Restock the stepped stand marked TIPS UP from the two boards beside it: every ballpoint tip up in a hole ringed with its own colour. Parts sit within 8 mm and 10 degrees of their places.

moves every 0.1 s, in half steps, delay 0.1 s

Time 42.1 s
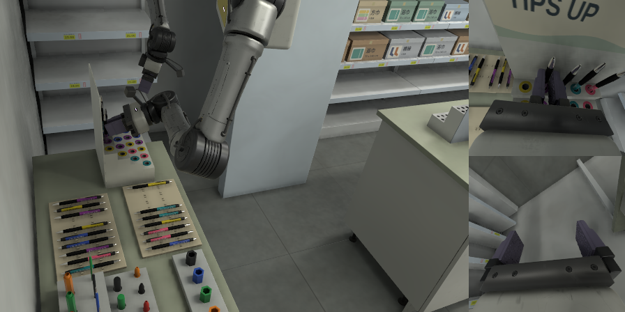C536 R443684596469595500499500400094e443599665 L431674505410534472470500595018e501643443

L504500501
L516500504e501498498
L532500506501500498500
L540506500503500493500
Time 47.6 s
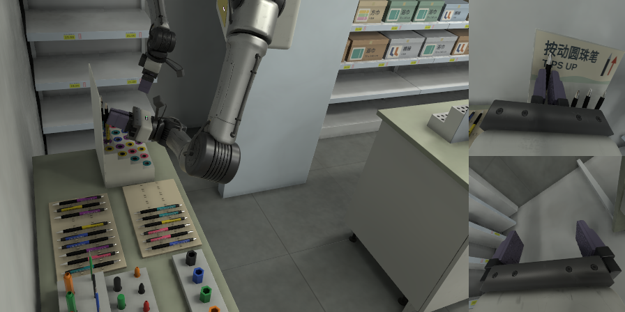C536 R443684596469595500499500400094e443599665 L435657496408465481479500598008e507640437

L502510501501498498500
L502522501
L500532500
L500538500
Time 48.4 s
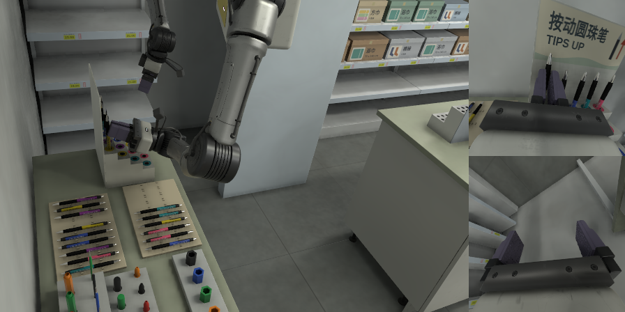C536 R444684596469595500499500400094e443599665 L435668496408466480478500598008e507643441

L500514500
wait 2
L500500500500500500510
L500500500500500500509
hold
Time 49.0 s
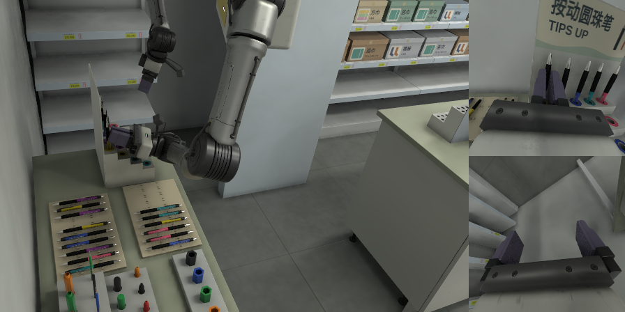C536 R443684596469595500499500400094e443599665 L435672496408466480478500598008e508645443

hold
hold
hold
L502500501
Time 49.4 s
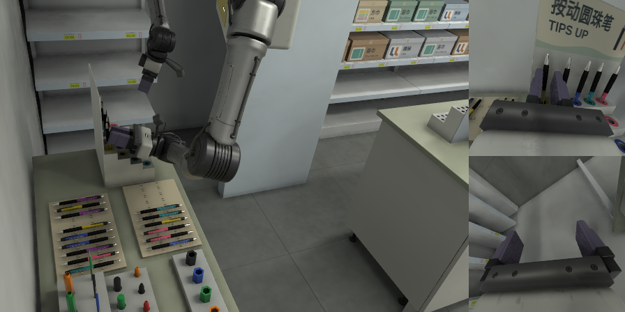C536 R443684596469595500499500400094e443599665 L435672496408466480478500598017e508645443

L516500502
L530502500501500498500e509498493
L530506488503498493500
L520510469506498485500
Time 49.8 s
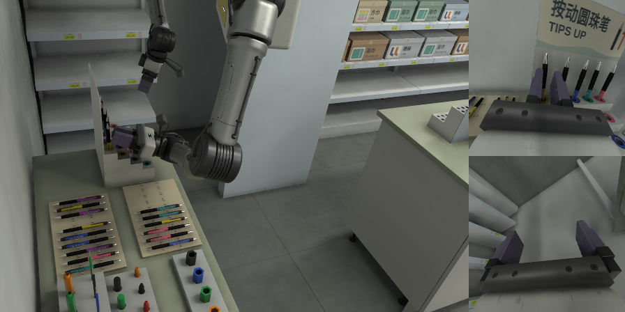C536 R443684596469595500499500400094e443599665 L439672496408467480479500598017e509644442

L509516441509498476500
L497524416513496466500
L487532397514496456500
L481538390516496451500e508434426
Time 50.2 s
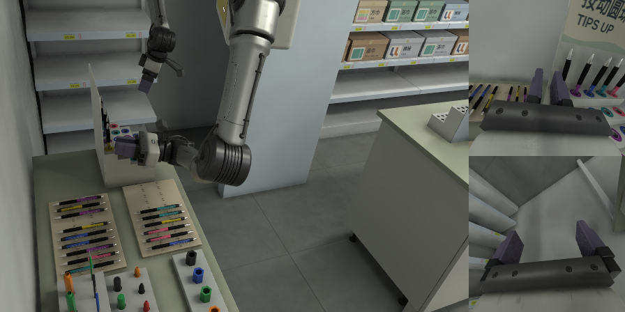C536 R444684596469595500499500400094e443599665 L441676485404485476476498597017e514639433

L478542387517498449500
L475544390517498449500
L476544393518496447500
L478544394516496446500
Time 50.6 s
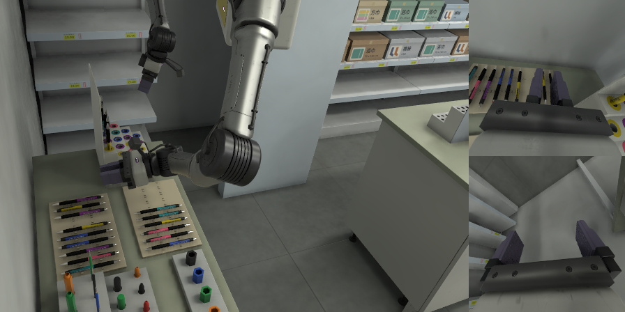C536 R443684596469595500499500400094e443599665 L436685461406524475473495596017e515624418

L478546394517496444500
L479544396517496444500
L483540402516494446500
L487536408515494448500e458450482
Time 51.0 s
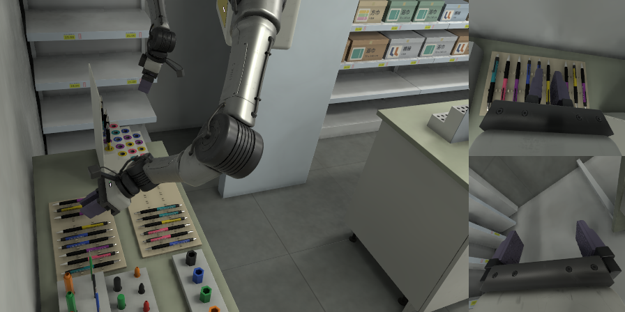C536 R444684596469595500499500400094e443599665 L431695438424561477468496595017e512611410

L493534416514494452500
L493532421512492456500
L496530443510492467500
L496526464506496479500
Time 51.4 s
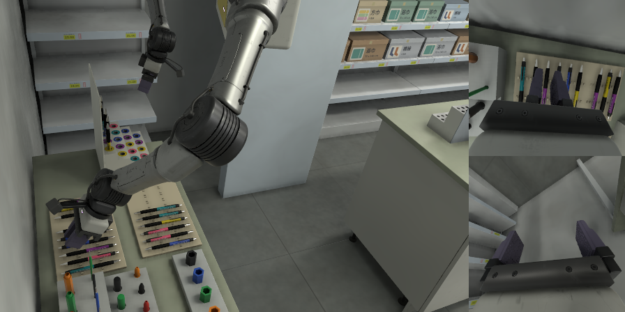C536 R443684596469595500499500400094e443599665 L429702419452586482463499593017e503602408

L499520485502498488500
hold
L502502501
hold
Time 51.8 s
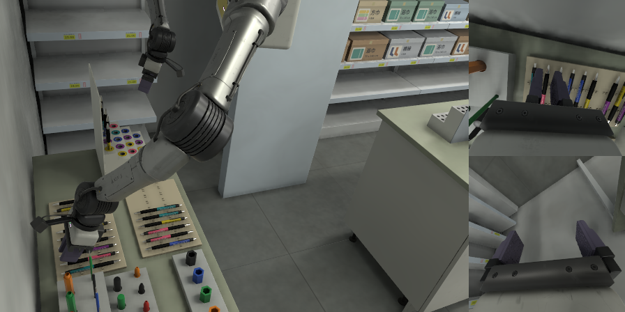C536 R443684596469595500499500400094e443599665 L428706414461591483461500592017e498602409

hold
hold
L500518504
L500534506
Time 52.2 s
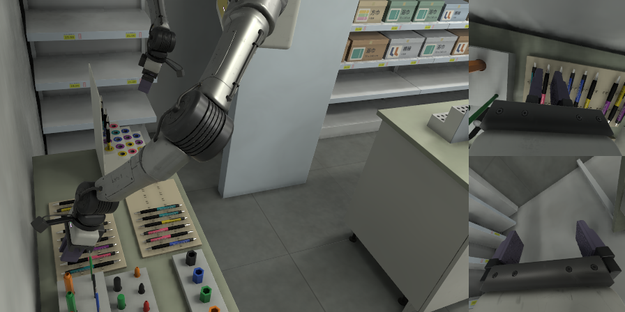C536 R443684596469595500499500400094e443599665 L428707414461591483461500592017e497603409

L500534506
L497522501
L499512497
L501504498
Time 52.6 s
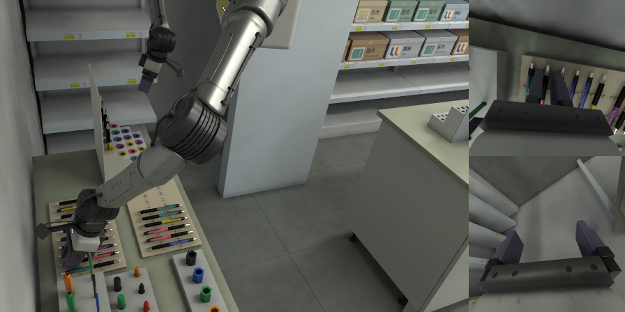C536 R443684596469595500499500400094e443599665 L428713415461591483461500592017e496607412

hold
hold
L500500500500500500483
hold
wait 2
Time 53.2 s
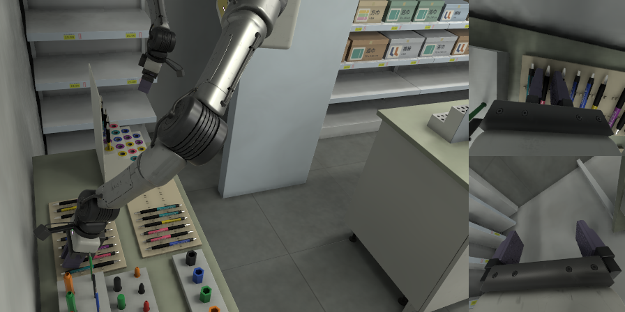C536 R443684596469595500499500400094e443599665 L428713415461591483461500592016e496607412

hold
hold
L500496500
L499484502
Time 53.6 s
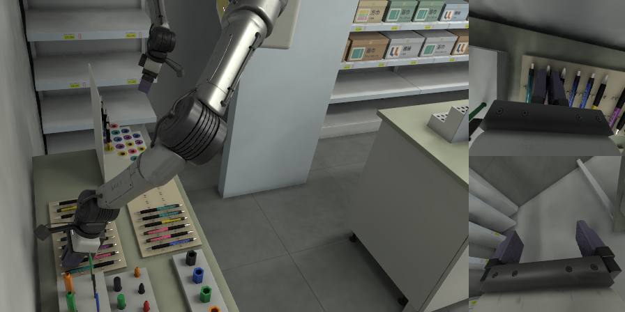C536 R443684596469595500499500400094e443599665 L428713415461591483461500592008e496607412

L500468504
L505458515500502506500
L511452534497504514500
L522452562494506521500
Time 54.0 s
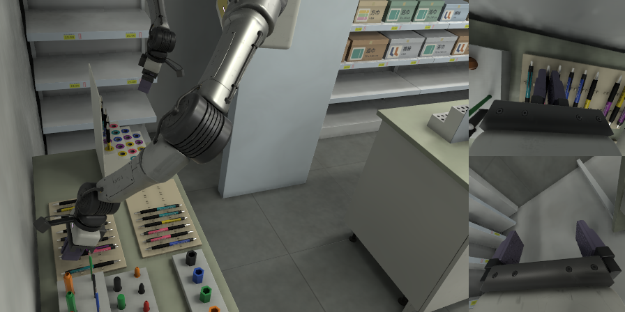C536 R443684596469595500499500400094e443599665 L428707417459590483461499592008e499603409

L526452584493508531500
L528450598494508538500
L531448606494508540500
L532448608494510540500
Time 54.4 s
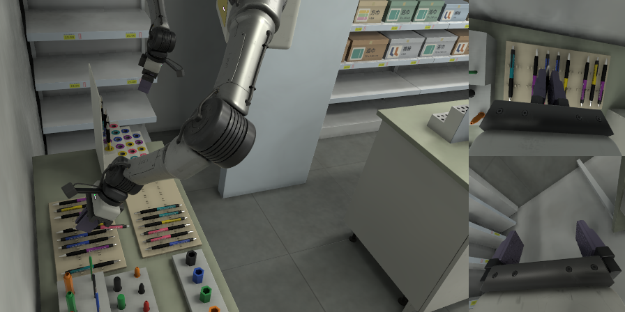C536 R444684596469595500499500400094e443599665 L434694436438576482467496594008e511605407

L532450610493510542500
L530450609491508541500
L529448611492508540500e505550527
L525448610492508540500
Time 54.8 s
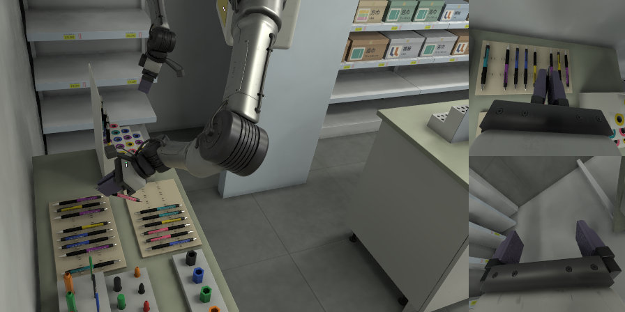C536 R444684596469595500499500400094e443599665 L441685456419556482474493596008e515611409

L521448610493508542500
L517450615493508542500
L512452617491508541500
L501452618491508541500e479572569
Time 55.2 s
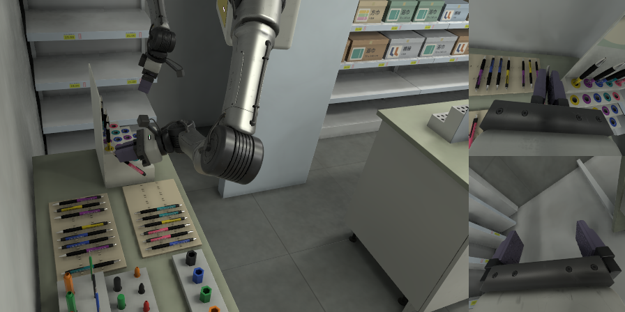C536 R444684596469595500499500400094e443599665 L445672483404525486483492598008e515628421

L489456615493508542500e468568575
L476460615492510544500e460564583
L466464615490510543500e453558587
L454470611491508541500e445550590
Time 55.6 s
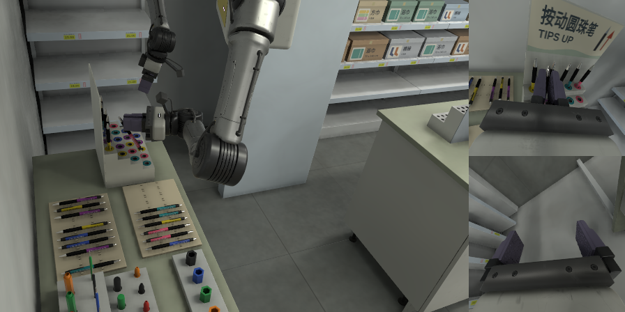C536 R443684596469595500499500400094e443599665 L443664504401497490490494599008e509639434

L450476605492508540500e440540591
L453484591493508536500e443526583
L459492575494506528500e452516572
L470500551495504519500
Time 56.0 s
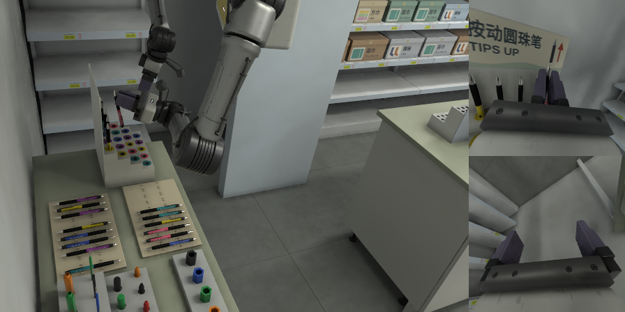C536 R443684596469595501499500400094e443599665 L432658529406465497498498600008e495648457

L482506532498502512500
L493506512
L499502504
hold
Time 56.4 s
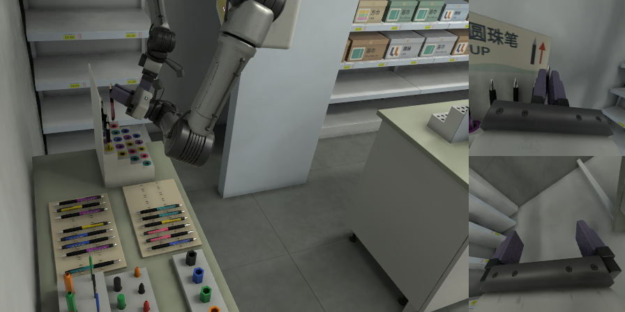C536 R444684596469595500499500400094e443599665 L429659535409458499499500600008e492649462

hold
L500510500
L501522498499502502500
L500530500
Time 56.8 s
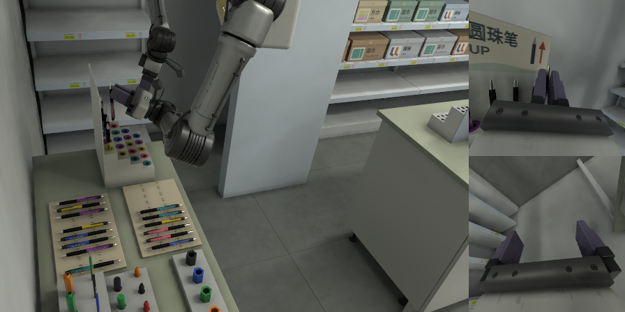C536 R443684596469595500499500400094e443599665 L429660535409458499499500600008e493649462

L500536500500500500500
L500544500
L502546501
L500538500
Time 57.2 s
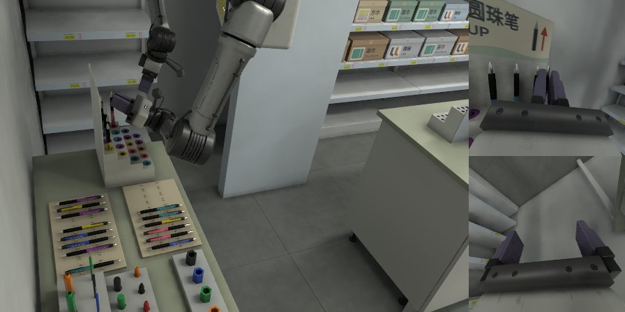C536 R443684596469595500499500400094e443599665 L429667534410457500500500600008e493650465

L500526500
L498514499
hold
L500500500
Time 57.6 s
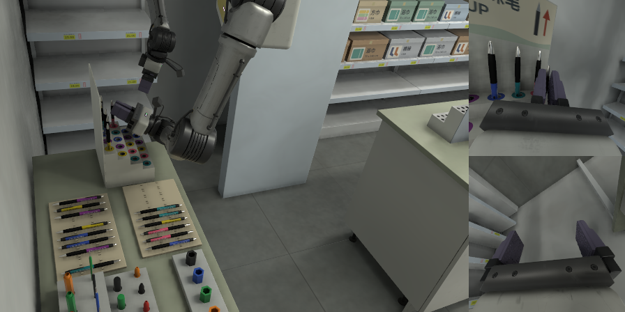C536 R443684596469595500499500400094e443599665 L429673534410457500500500600008e494652468

hold
L500500500500500500510
L500500500500500500509
hold
hold
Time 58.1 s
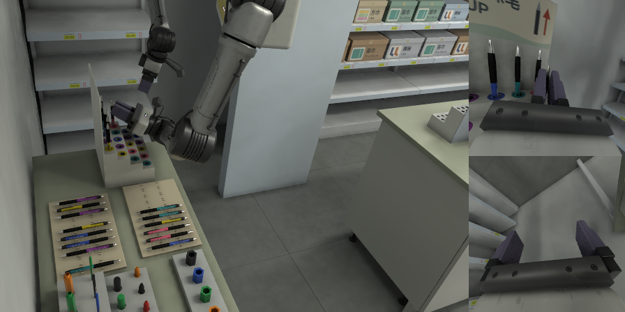C536 R443684596469595500499500400094e443599665 L429673534410457500500500600017e494652468

L503500499
L515500499501500498500
L531502497500500496500
L540506485501498485500e524500470
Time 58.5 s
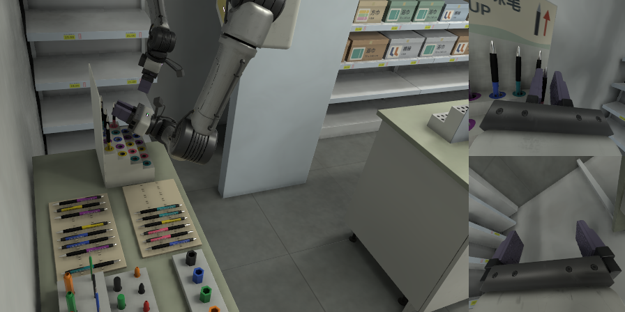C536 R443684596469595500499500400094e443599665 L431673534409458500500500600017e495652468

L540510468504498472500e531496452
L537516448509496454500e542488433
L534524432510496440500
L533528423513494432500
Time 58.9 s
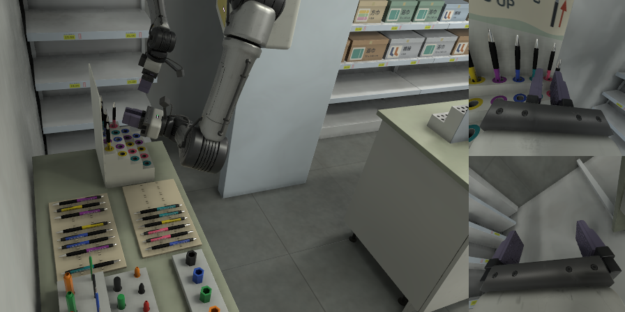C536 R443684596469595500499500400094e443599665 L439676526401484496497496600017e502651458

L535530419513494430500
L537532418514494428500e530452413
L538532416514494428500
L538534416513494426500
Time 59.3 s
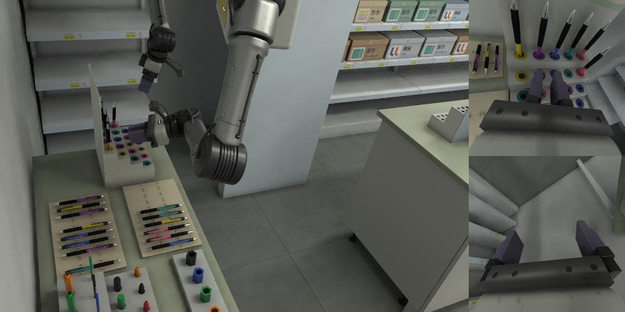C536 R444684596469595500499500400094e443599665 L447683508407536493489490599017e511643439

L541536419515494426500
L541538424515492426500
L541540424515492426500
L541542425515492425500
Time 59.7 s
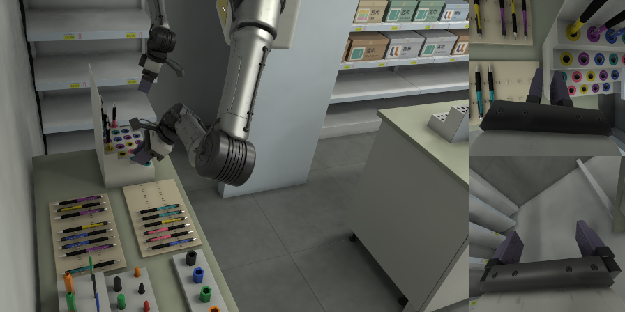C536 R444684596469595500499500400094e443599665 L456690491440580496478489597017e513629423

L538544427513492424500
L537540430514494422500
L535536436515494425500
L531532441515492431500
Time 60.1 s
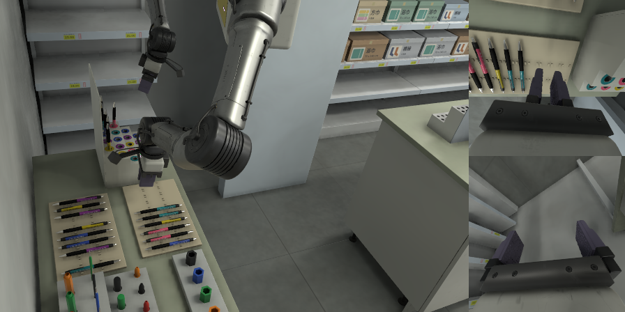C536 R443684596469595500499500400094e443599665 L465700474498600505467494594017e507614413

L526530452512492440500
L519528466510494457500
L511524483506496472500
L507516492
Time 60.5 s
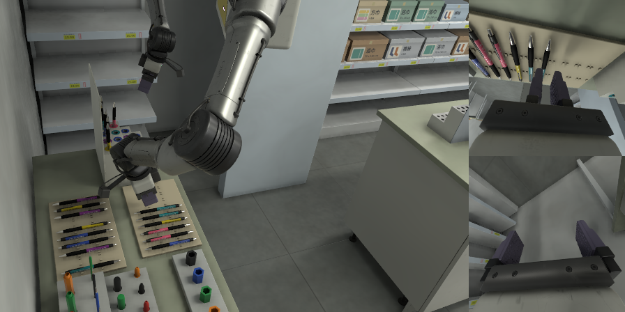C536 R443684596469595500499500400094e443599665 L469706466530594513462499592017e502614414

L503506499501500496500
hold
hold
L500516500498500499500
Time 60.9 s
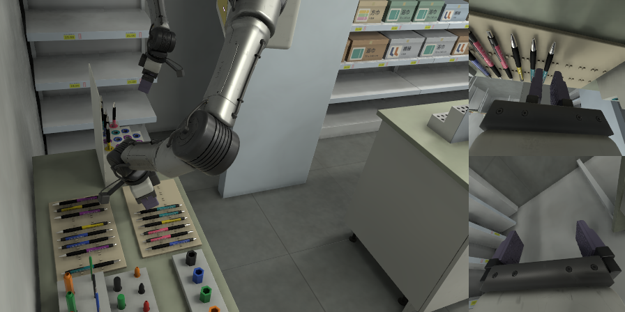C536 R443684596469595500499500400094e443599665 L469706466532594514462499592017e502615414

L500532500
L500532500
L500522500
L501512498
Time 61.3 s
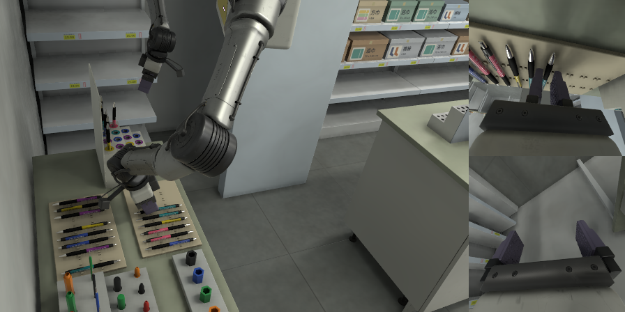C536 R443684596469595500499500400094e443599665 L469712466532594513462500592017e501617416

hold
hold
hold
L500500500499500502483
hold
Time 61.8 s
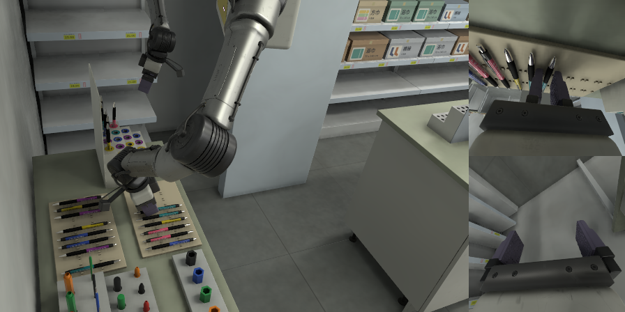C536 R443684596469595500499500400094e443599665 L469713466532594513462500592017e501618417

L500500500
hold
hold
hold
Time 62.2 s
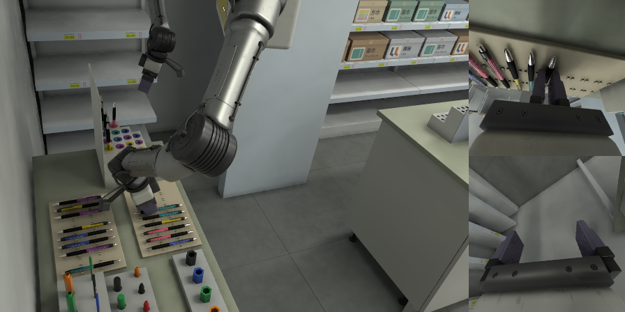C536 R443684596469595500499500400094e443599665 L469713466531594513462500592009e501618417

hold
hold
L500492500
L499476502
L495462507499502504500
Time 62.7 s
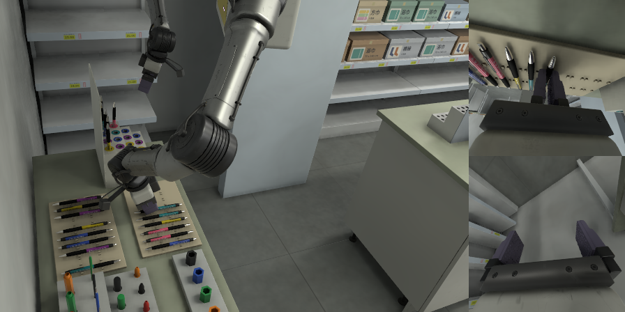C536 R444684596469595500499500400094e443599665 L469711466531594513462500592008e502617416

L490452515498504512500
L484448532497504525500
L476448553497506537500
L468448569494510549500
